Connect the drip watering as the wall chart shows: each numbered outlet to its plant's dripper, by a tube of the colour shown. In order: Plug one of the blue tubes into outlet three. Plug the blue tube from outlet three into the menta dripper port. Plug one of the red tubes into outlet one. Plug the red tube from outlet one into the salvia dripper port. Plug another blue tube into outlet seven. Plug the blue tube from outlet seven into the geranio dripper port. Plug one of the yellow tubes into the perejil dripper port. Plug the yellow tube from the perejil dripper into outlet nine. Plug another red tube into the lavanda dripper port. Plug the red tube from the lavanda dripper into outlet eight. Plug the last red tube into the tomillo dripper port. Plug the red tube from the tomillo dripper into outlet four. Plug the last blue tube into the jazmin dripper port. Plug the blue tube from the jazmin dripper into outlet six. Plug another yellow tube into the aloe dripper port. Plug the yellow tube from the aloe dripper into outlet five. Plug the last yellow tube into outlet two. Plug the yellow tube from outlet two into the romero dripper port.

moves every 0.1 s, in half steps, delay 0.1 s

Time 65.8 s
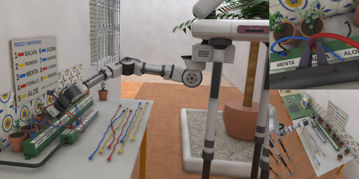C514 R385624561430571510514500599012e489557615

hold
R502506499
R502514499
R502518499
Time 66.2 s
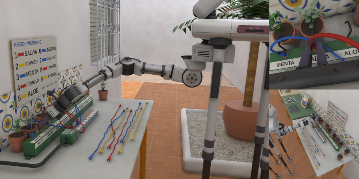C514 R386625561430571510515500599012e489557615

R500518500
R500518500
R500520500
R500524500
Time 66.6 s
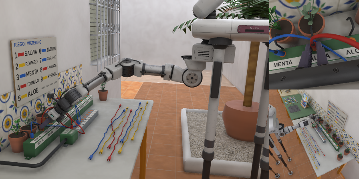C514 R386628561429570510515500599013e489559615

R500528500
R500526500
hold
R500506500
